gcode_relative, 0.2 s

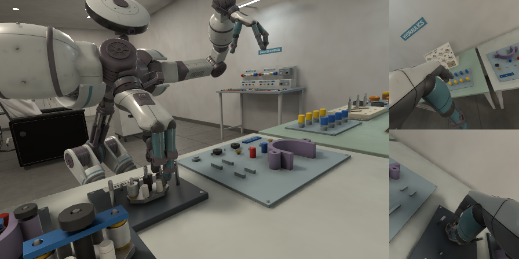R 620 -347 59, 1 0 -100, 92 -38 1, 14, tips 21 34 153, 23 82 155, 9 54 88. L 539 380 347, 0 0 -100, -100 0 0, 119, tips 22 14 152, 30 -130 154, 6 -130 154. Camera 941 -677 241, -55 80 -23, 83 55 -7

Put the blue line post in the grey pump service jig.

T1 G91 G1 X11.8 Y31.8 Z9.9 A0.1 B-0.1 C4.9 S13.5
T1 M100 (middle) -0.5 -0.5 2.2
T2 G91 G1 X-0.1 Y0.1 Z0.0
